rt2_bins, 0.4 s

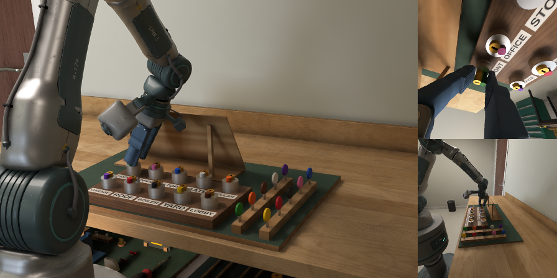R 407 336 75, -24 38 -89, -88 -48 3, 26. Camera -228 -723 498, 61 74 -30, 76 -65 -5

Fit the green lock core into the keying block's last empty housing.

0 127 128 133 128 128 128 146
